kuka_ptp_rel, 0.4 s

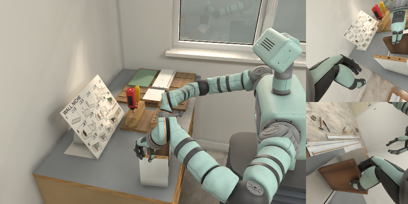R joints 72 26 -53 89 94 -72 -18, 505 80 150, 32 7 -95, -17 98 2, 16, tips 11 25 104, 19 54 105, 6 54 106. L joints 64 89 -43 115 105 -73 47, 499 297 263, 0 0 -100, -94 34 0, 20, tips 12 -23 104, 20 -55 105, 6 -56 106. Torso joints 242. Base. Camera 296 938 912, 22 -82 -52, -97 -25 -2

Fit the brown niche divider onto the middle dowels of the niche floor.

R: PTP_REL {A1 0.02, A2 -0.13, A3 -0.05, A4 -0.08, A5 -0.10, A6 0.03, A7 0.05}
R: GRIP(34.6)
R: SET_thumb({thumb_x 0.9, thumb_y -9.6, thumb_z 0.0})
R: SET_index({index_x -0.1, index_y 10.8, index_z 0.0})
R: SET_middle({middle_x -0.7, middle_y 11.2, middle_z 0.0})
L: PTP_REL {A1 -0.12, A2 0.09, A3 0.02, A4 0.06, A5 -0.03, A6 0.15, A7 -0.07}
L: GRIP(20.7)
